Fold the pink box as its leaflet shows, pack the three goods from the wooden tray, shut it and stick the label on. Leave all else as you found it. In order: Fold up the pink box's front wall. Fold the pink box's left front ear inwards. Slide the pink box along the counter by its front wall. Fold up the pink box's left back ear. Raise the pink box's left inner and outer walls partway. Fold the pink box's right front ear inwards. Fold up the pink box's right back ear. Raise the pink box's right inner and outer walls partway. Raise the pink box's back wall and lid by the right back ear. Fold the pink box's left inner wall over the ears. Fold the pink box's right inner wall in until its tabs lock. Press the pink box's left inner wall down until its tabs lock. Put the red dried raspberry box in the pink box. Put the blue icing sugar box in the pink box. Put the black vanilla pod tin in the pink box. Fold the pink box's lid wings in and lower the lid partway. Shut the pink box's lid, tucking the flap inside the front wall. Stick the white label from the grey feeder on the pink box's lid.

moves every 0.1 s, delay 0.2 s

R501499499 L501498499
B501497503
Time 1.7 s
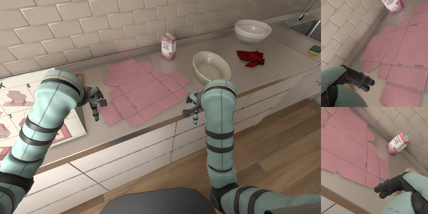C551 R531611337500600500487500599081t513490603i518589604m503590605e549622268 L446602334500600500513500401081t513510603i518411604m503410605e406604271 E493550

B505490509
B509481518
B514471527
L506499502 B518463534
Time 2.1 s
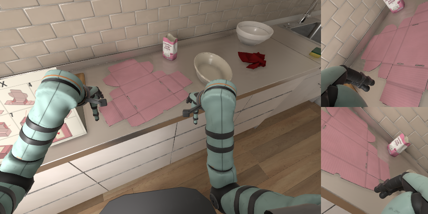C551 R531611337501600500487500599081t513490603i518589604m503590605e550622269 L446602335500600500513500401081t513510603i518411604m503410605e407604273 E493550

R505500502 B522456541
B525450547
B528446551
B529443553
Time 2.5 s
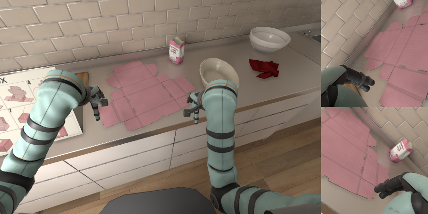C551 R531611337500600500487500599081t513490603i518589604m503590605e547622267 L446602334500600500512500401081t513510603i518411604m503410605e405604272 E493550

B530442554
B530442554
B528444552
B526448549
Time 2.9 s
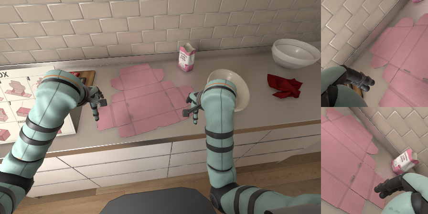C551 R531611337500600500487500599081t513490603i518589604m503590605e546622266 L446602334500600500513500401081t513510603i518411604m503410605e403604272 E493550

B524454544
B520460538
B516467530
B511476522
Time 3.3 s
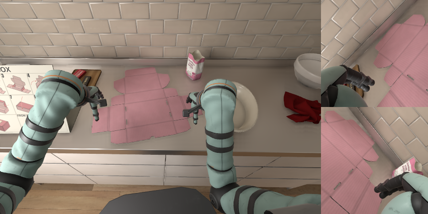C551 R530611337500600500487500599081t513490603i518589604m503590605e545622266 L445602334499600500513500401081t513510603i518411604m503410605e403604271 E493550

B507486514
hold
hold
hold
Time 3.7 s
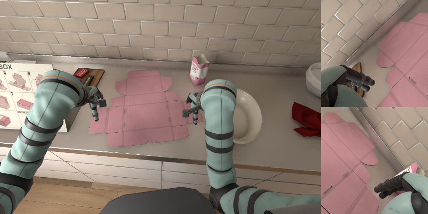C551 R530611336500600500487500599081t513490603i518589604m503590605e547622267 L445602333499600500513500401081t513510603i518411604m503410605e404604270 E493550

hold
hold
hold
hold
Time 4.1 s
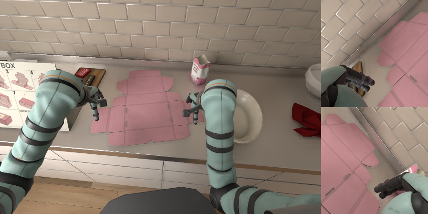C551 R531611337500600500487500599081t513490603i518589604m503590605e550622269 L446602334500600500513500401081t513510603i518411604m503410605e407604272 E493550

hold
hold
hold
R499498499500499500500
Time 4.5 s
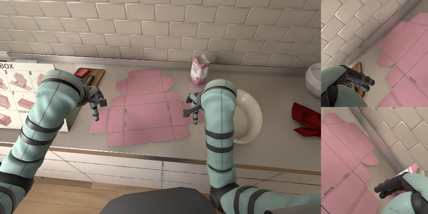C551 R531611337500600500487500599081t513490603i518589604m503590605e548622268 L446602334500600500513500401081t513510603i518411604m503410605e406604271 E493550

R492498503501493499500
R474496510502480498500
R452495515502463496500e513488532
R436496514502449493500e520480547
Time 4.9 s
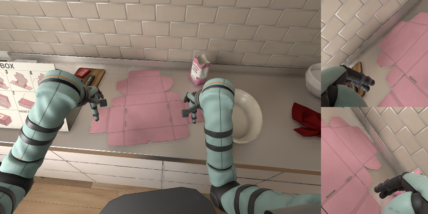C551 R527611338502600501479500598081t513490603i518589604m503590605e549622269 L446602334500600500513500401081t513510603i518411604m503410605e406604271 E493550

R433499510500440491500e523470556
R443503507497438491500e524458561
R463502508493443493500e526446561
R486496515491454497500e525438555
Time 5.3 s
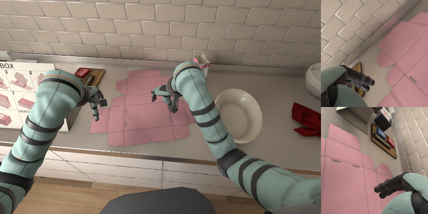C551 R500611344512599506415507552081t513490603i518589604m503590605e556613288 L446602334500600500513500401081t513510603i518411604m503410605e406604271 E493550

R503484526491467503500e523434545
R513473534492480507500e520435534
R518466536495490510500e517443523
R517466532499497510500e513456514
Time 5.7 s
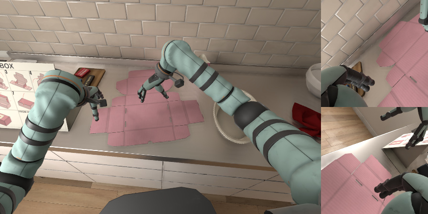C551 R495608353512599502401512492081t513490603i518589604m503590605e566587312 L446602334500600500513500401081t513510603i518411604m503410605e406604271 E493550

R512475522501500507500e508472507
R506487510
R502495501500501501500
hold
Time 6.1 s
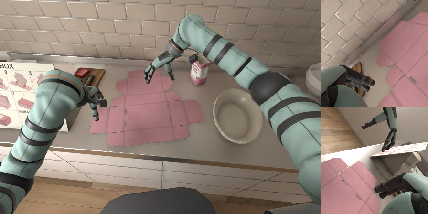C551 R501596365501600500401500487081t513490603i518589604m503590605e572567319 L446602334500600500513500401081t513510603i518411604m503410605e406604271 E493550

hold
R500499499
hold
R500499499 L501499499
R500504499e499506501 L500504499e490497502
R500512499e499515502 L500512499e481498504
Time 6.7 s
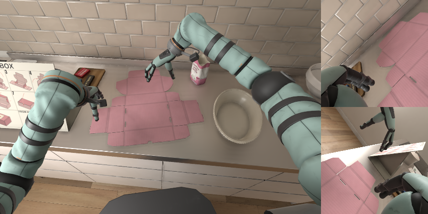C551 R501596365500600500401500487081t513490603i518589604m503590605e572566319 L446602334500600500513500401081t513510603i518411604m503410605e406604271 E493550

R500520499e500522503 L500519499e480502506
R500524499e501525503 L500523500e480504505
R500524499e501525503 L500524500e482505504
R501519499e501523503 L500520499e486506506
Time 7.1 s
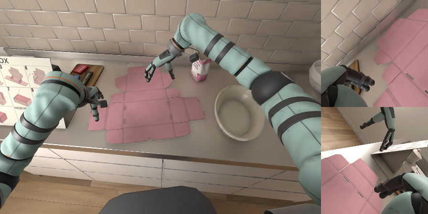C552 R501597364500600500401500487081t513490603i518589604m503590605e573566318 L446603332500600500513500401081t513510603i518411604m503410605e400598270 E493550

R501518498e501522504 L500518498e487506507
R501517498e502521505 L500516498e488505508
R501518499e502521505 L501518499e488505508
R500519499e501521505 L501519499e488503508
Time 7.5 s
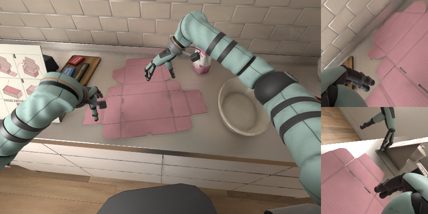C553 R501597360500600500401500487081t513490603i518589604m503590605e575567316 L446604329499600500513500401081t513510603i518411604m503410605e393590269 E493550

R500517499e502520505 L500516499e488500509
R501513499e503518506 L500512499e487496510
R501507498e503513506 L500507499e488491511
R500500498 Le492488507
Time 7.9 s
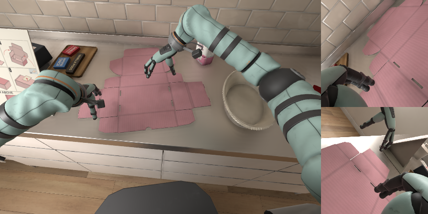C555 R502596356500600500401500487081t513490603i518589604m503590605e577566314 L447602325499600500513500401081t513510603i518411604m503410605e388582268 E493550

L501497498
hold
hold
R501500499
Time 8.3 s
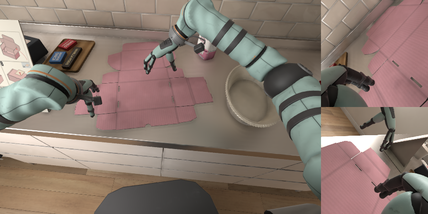C556 R502593354500600500401500487081t513490603i518589604m503590605e578565314 L447599323500600500513500401081t513510603i518411604m503410605e384573269 E493550

hold
Li499500500m500508500
Li497500500m500529494
Li496500500m501547476
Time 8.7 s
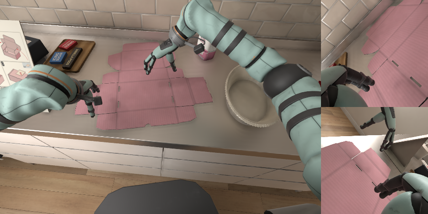C556 R502593355500600500401500487081t513490603i518589604m503590605e578565314 L447599323500600500512500401081t513510603i518411604m503411605e384574269 E493550

Li496500500m502542464
Lm502524467
hold
hold
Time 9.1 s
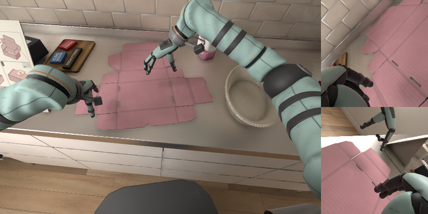C556 R502593354500600500401500487081t513490603i518589604m503590605e578565314 L447599323500600500512500401062t513510603i514411604m505459578e384574269 E493550

Lm500501495
R496502503500503500500 L507500497502500500500t500497501i500504501
R482513515500512500500 L527502490507500501500t500492501i500509498
R470523525501520500500 L545504484512500502500t500489497i500512492
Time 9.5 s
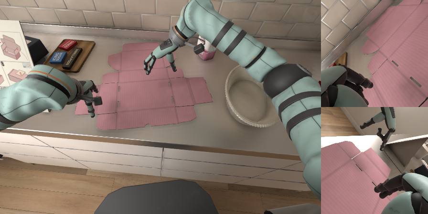C556 R502593355500600500401500488081t513490603i518589604m503590605e578565314 L448599323500600500513500401060t513510603i513412604m505463564e384574269 E493550

R466528529501523500500 L551505482513500502500t500488492i500510489
R469530527501522501500 L550506482513500501500t500489488i500508488
R477536519501517501500 L546510483512500501500i500503494
R486538511501511500500 L537518486510500501500t500496493i500502496
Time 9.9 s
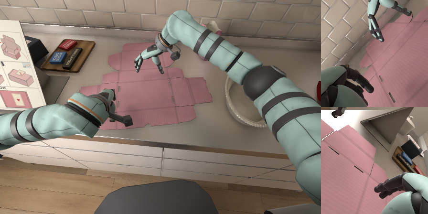C556 R489604366500600499401501517081t513490603i518589604m503590605e567568315 L466602317497598518512518402039t513497600i513427597m505464563e396580278 E493550

R494526504 L523531491506500500500t500497499i500502499m500500499e517513501
R498513500 L511535495503500500500t500501500i500500499e503500501
R499508499 L504520498t500499499
R500508499501500500500
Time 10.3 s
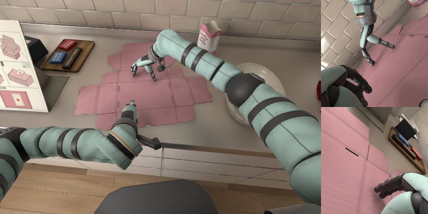C556 R484617371500600499405500530081t513490603i518589604m503590605e557573314 L480613313496595530512530406031t513491592i513431592m505464562e411591282 E493550

L499500500
Rm500501501 Lm500500501
hold
hold
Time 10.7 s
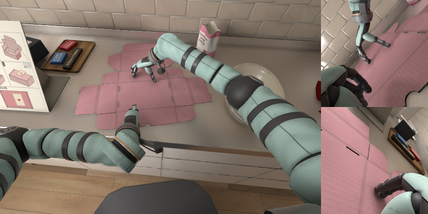C556 R483618372498600501405498530081t513490603i518589604m503589604e557575314 L480616314496595531512531406031t513491591i513430591m505464562e411591283 E493550

hold
Rm500502502
L500498500
hold
Rm499502501 L499498500
hold
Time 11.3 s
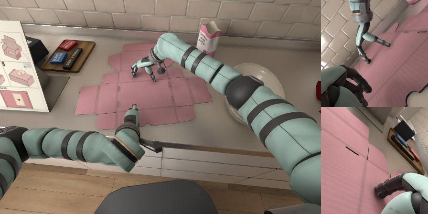C556 R483618372498600501405497530081t513489603i518589604m504589605e557575314 L480616314496595530512531406031t513490591i513430591m505464563e411591283 E493550

hold
R500508499m499503501 L499504503
L499509504
R500509500 L499509503
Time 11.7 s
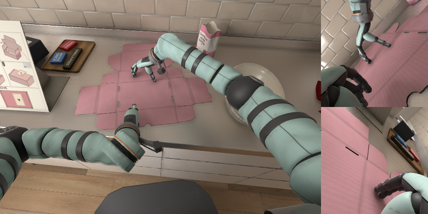C556 R483618372497600501405497530081t513489603i518589604m504589605e557575314 L480616314496595530512531406031t513490591i513430591m505464563e411591283 E493550

R500510500m499503500 L499507502
L498504504
L498502507
L498502509
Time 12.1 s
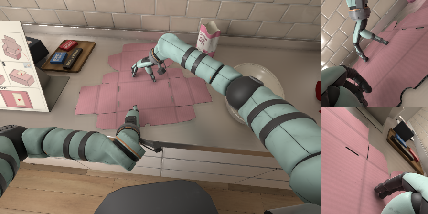C556 R483618372497600502405497530081t513489603i518589604m504589605e557575315 L480620316496595531512531406031t513490591i513430591m505464563e410590284 E493550

L498501509501500500500t500501500e499492505
L498500507502500500500
L499499503503500500500
Rm500503501 L499498502505500500500
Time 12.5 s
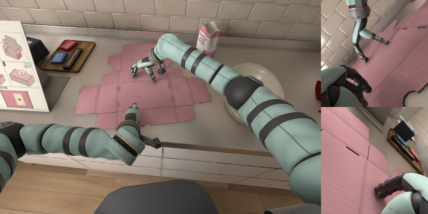C556 R483619372497600502405497530081t512489603i518589604m503589605e557575315 L479620318496595530512531406031t513490591i513430591m505464563e409587286 E493550

L499496502506500501500t500499500
L499495502508500501500
L499494502509500501500
L499492502507500501500t500497499
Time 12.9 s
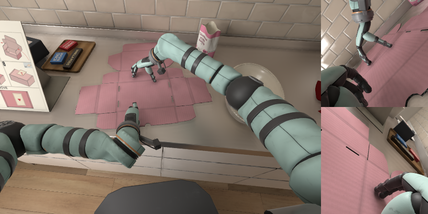C556 R483618372497600502405497530081t513489603i518589604m504589605e557575315 L479619319495593536512536408033t513493591i513430591m505464563e409587285 E493550

Rt501500500 L499491503505500500500t499496499
L499490505503499500500e501505497
L499489507t499496498e501505497
Rt502500500m501502501 L499487509501500500500t500495498e500498501
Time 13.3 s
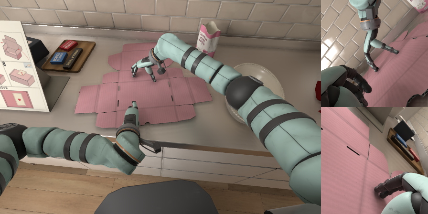C556 R483618372498600502405497530081t512490603i518589604m503590605e557575315 L479616319494589545511546412033t513493592i513430591m505464563e410589285 E493550

Rt503500500 L498485512
Rt504499500m503500502 L498484515499500500500
Rt507499500m503497502 L499485518497500500500
Rt508500501m504495502 L498486521497499500500t502495498
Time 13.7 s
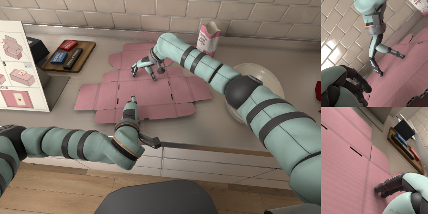C556 R483618373499600502405498530081t508490603i518589604m501594605e557575315 L479611321494589546511546412032t511492591i513430591m505464563e410589284 E493550

Rt506500500m504493502 L497488521495500499500t501500500e497480511
Rt505501500m504492502 L497490522494500499500t501503501e495477511
Rm504491502 L496492524494500499500e497479509
Rm504490502 L496496525493500499500e497481507
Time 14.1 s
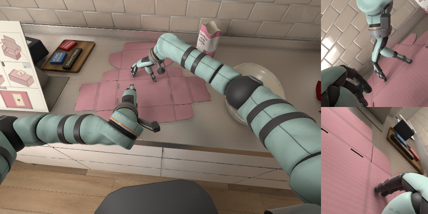C556 R483618372498600502405497530081t513489603i518589604m502596605e557575314 L478605328495592540512540409028t513487590i513430591m505464563e408582287 E493550

Rt503503501m504488502 L496501526493500499500t500501500e498484506
Rt504504501m504487502 L497506525493500498500e499488505
Rm504486503 L497509522493500498500
Rt504506502m503486503 L497511518494500499500
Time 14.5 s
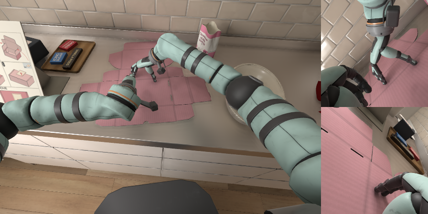C556 R483619372498600502405498530081t513488602i518589604m502596604e557575314 L477604340495595530512530406031t513490591i513430591m505464563e408574291 E493550

Rt504507502m503485503 L498511514494500499500
L498510510496501499500
Rt504508502m502486503 L499507506497501499500
Rt503508502 L499504503
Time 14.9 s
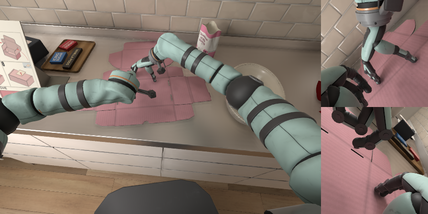C556 R483618372498600502405497530081t513489603i518589604m504592604e557575314 L476609348497598520513520403031t513491591i513430591m505464563e409572292 E493550

Rm501488503
Rt503506501m500489503
Rt502504500 L500499500
Rt502502500m499491502
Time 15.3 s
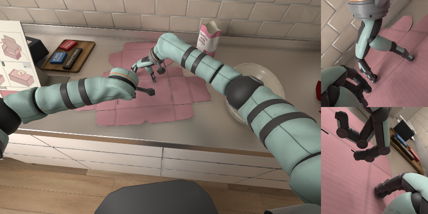C556 R483618372498600502405497530081t514491603i518589604m505588605e557575314 L475612350498598517512517402031t513491591i513430591m505464563e409572292 E493550

hold
Rm499492502
Rt502502500
Rt501503500m499493502
Rm499494502
Rm499494502
Rm499495502
hold
Rt500503501m498495502 L499493504
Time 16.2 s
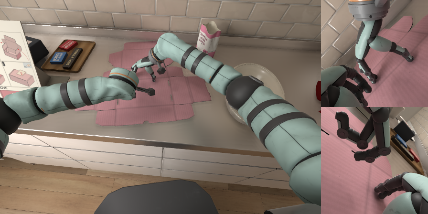C556 R483618372497600502404497530081t514492603i518589604m504588605e557575314 L475612350498598517512517402031t513491591i513430591m505464563e409572293 E493550

Rm498496502 L498474514
L497461516
L499470495502500501500
Rm498497502 L502485471504500501500e493495498
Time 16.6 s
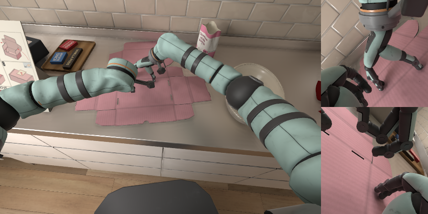C556 R483618372497600502404497529081t514492603i518589604m504587605e557575314 L475604353498598517512517402031t513491591i513430591m505464563e409570294 E493550

Rm498498502 L503496454505499501500e492503495
L504502444505499501500e496511494
Rt500503500m498499502 L505505442505500501500e500516495
L505509447505500501500e505521495
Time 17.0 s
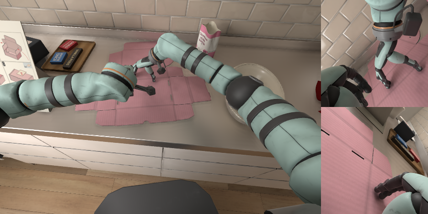C556 R483618372497600502404497529081t514492603i518589604m504588606e557575315 L476598339497597524513524404031t513491591i513430591m505464563e407567294 E493550

L503521460503500501500e506526493
Rm498499501 L502534476502500500500e503524491
L501543492501501500500e499514493
Rm498499501 L500541501499503500500
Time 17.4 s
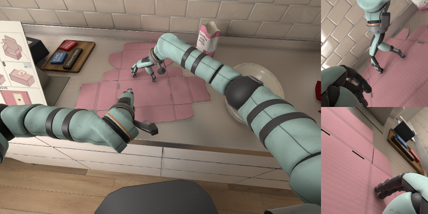C556 R483618372497600502404497529081t513493603i518589604m503589606e557575315 L478605319496595531512531406031t513491591i513430591m505464563e408576291 E493550

L499526502499502500500
Rm498500501 L499511502
L499503505
L499502508
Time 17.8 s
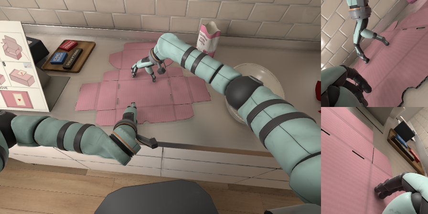C556 R483618372498600502404497529081t514493603i518589604m504588605e557575315 L478620319497595531510531406031t513491591i513430591m505464563e407580289 E493550

Rm498500501 L498502509
L498501509
Rm499501501 L499500506502500500500
L499499503504500500500
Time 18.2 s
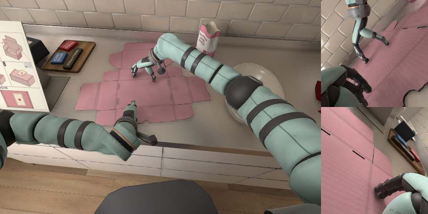C556 R483618372498600501404498529081t513493603i518589604m503589605e557575315 L478620321497595530510530405031t513490591i513430591m505464563e407579289 E493550

L499497503505500500500
L499496503507500501500e502501501
L499494502508500501500e502502501
L499493502508500501500e502503499
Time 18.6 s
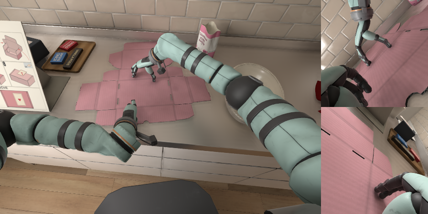C556 R483618372498600501404498530081t513493603i518589604m503589605e557575315 L478619322496593536510536407033t513492591i513430591m505464563e407579289 E493550

Rm499502501 L499492503507500500500t500497499e502502499
L500491504505500500500e501500500
L500489505e501498502
L499488507t500496499e500494503
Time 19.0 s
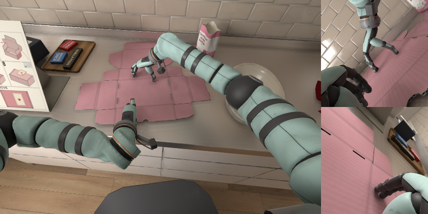C556 R483618372498600501405498530081t513494603i518589604m503590605e557575315 L478616322496589545509545411033t513493591i513430591m505464563e408580289 E493550

L499486510501499500500e499491504
L499484513
Rt504500501m502499501 L499484515499500500500t501495498
Rt502498501 L499485516496500499500t501499499
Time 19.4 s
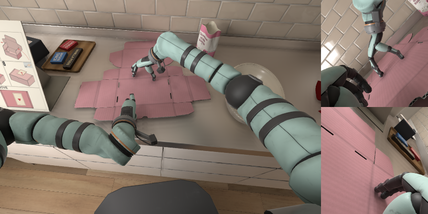C556 R483618373499600501405499530081t511495603i518589604m501591605e557575315 L477611324495589546509547412032t512492591i513430591m505464563e408578290 E493550

Rt502498500m503498501 L497486517495500499500t500501500
Rt502499500 L497488519495500500500t500502501
Rm503498501 L498490523494500500500e498478507
Rt503500500m504498501 L498494525493500499500t500501500e498478506
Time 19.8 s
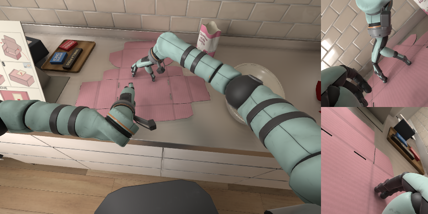C556 R483618372499600501405498530081t513494603i518589604m501591605e557575314 L477605331496591541509541409030t513489590i513430591m505464563e406571291 E493550

Rt503501500 L498498526493500499500t500501500e499484504
Rm504498502 L497502526493500499500e500489503
Rt503500500m504497502 L497506525492500499500
L497510522493500499500
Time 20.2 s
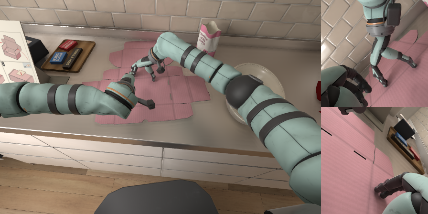C556 R483618372499600501405498530081t513494603i518589604m502591605e557575314 L476604342496595531510531406031t513490591i513430591m505464563e406563294 E493550

Rm505496502 L498511518494500499500
L498511514495500499500
L499509509496500499500
L499507505497500499500
